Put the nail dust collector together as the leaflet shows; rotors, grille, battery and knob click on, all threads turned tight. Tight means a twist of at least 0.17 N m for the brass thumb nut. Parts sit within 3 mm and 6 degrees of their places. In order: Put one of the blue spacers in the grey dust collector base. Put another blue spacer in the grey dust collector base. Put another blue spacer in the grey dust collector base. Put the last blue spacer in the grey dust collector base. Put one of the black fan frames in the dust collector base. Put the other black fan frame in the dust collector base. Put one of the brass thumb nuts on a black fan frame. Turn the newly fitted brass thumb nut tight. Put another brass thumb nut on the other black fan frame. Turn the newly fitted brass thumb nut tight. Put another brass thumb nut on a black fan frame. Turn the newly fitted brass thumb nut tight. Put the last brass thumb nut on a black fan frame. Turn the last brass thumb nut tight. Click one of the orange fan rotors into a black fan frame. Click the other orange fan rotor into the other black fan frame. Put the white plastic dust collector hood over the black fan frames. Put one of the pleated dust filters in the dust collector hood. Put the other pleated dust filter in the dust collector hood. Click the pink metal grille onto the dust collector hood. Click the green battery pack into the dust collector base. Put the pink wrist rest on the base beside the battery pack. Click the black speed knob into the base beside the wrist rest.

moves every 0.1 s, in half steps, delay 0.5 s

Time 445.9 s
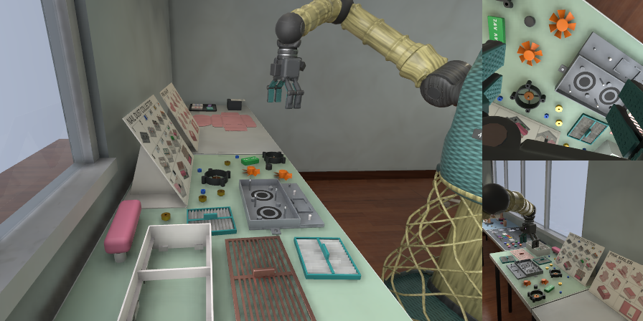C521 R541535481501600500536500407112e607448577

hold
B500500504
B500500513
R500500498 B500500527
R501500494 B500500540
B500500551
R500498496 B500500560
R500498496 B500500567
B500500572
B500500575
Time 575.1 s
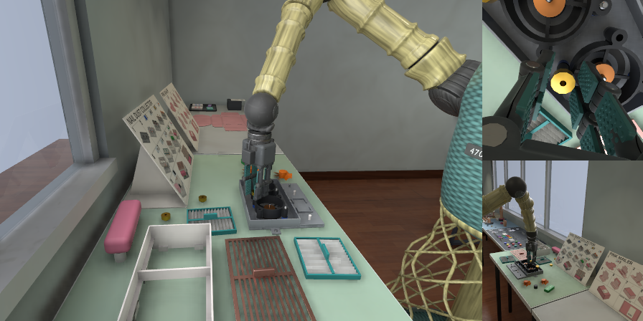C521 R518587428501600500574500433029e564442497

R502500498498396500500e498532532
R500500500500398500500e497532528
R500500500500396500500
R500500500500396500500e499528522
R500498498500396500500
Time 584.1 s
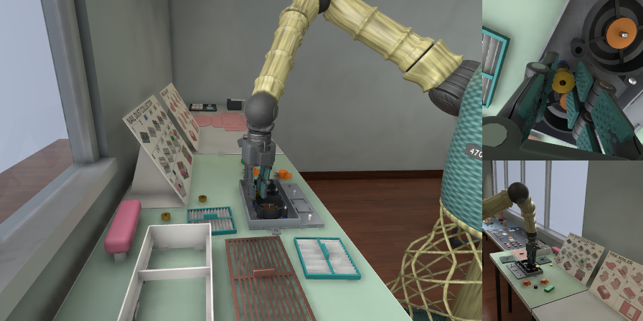C521 R518588428501600500599499512021e564446502

R502498498502618500500e512456417
R502498496502618500500
R502498496502616500500
R502498496502618500500e513468409
R502498496502618498500
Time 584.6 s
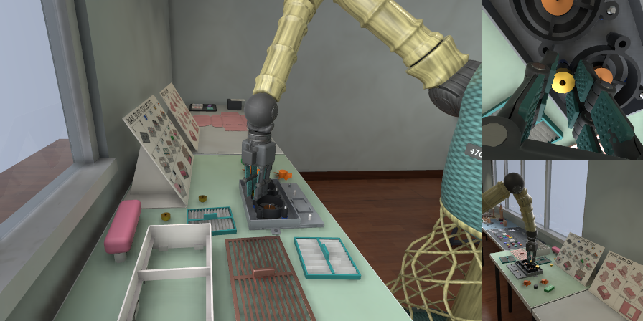C521 R518588429501600500558499419021e566434485

R502498496502618498500
R502498496502618500500
R502496496502618500500
R502496496502618498500e514490421
R502496496502610498500
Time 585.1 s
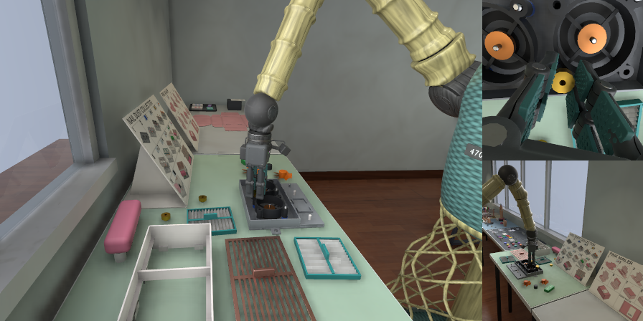C521 R518588429501600500453500412021e569426463

R502496496502568500500
hold
hold
hold
R502496496498496498510
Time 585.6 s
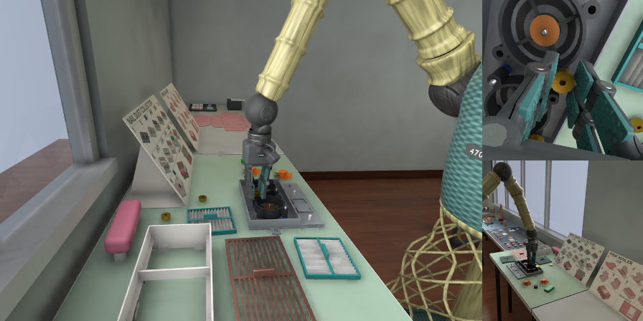C521 R518588429501600500400501502021e572423441

R502496496498486498507
R502496498500446500500
R502500500500404500500e490504563
R502502502498386500500
R500500504498384500500
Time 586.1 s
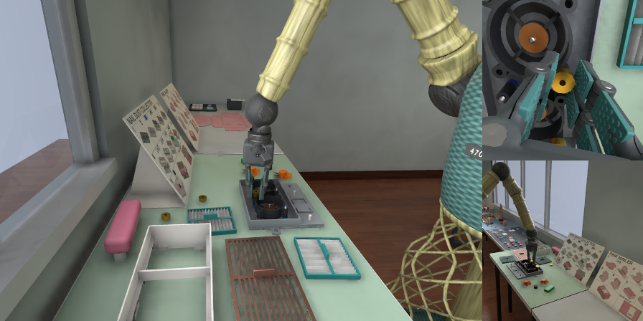C521 R518588429501600500401501512023e572423438

R500498500500386500500e486514581
R500498496500384500500
R500500500500384500500
R500502502500386500500e485530585
R500500500500386500500
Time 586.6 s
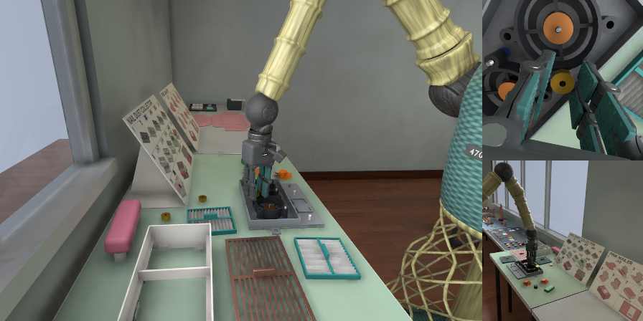C521 R518587429501600500424501435028e570424454

R500500500500384500500
R500500498500384498500e487544585
R500500498500386498500
R500500500498384500500e490548577
R502500500498384500500
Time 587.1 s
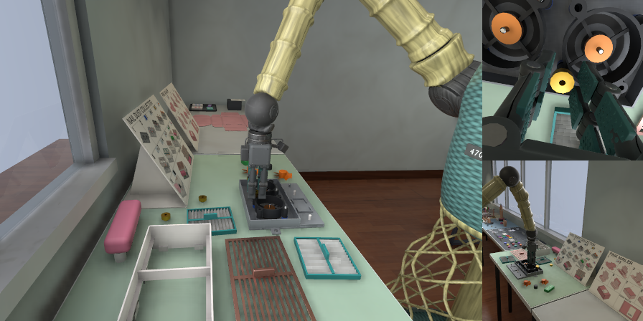C521 R518587429501600500523500403028e567430477

R500500500500386500500e492546562
R500500498500388500500
R500500500500392500500e496542548
R500500500500394500500
R500500500498396500500e497538538
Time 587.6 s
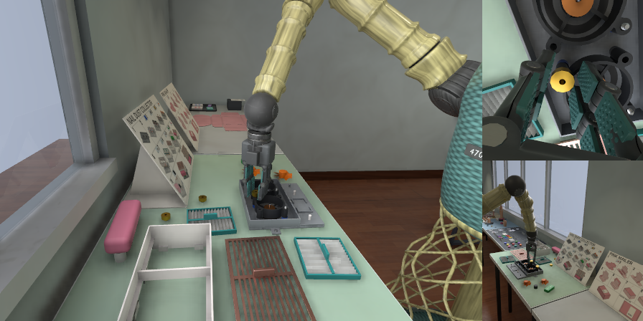C521 R519587428501600500597499476028e565443498

R500500498498396500500
R502500498500394500500e498532530
R500500498500394500500
R500500498500394500500e499530526
R500500500500394500500
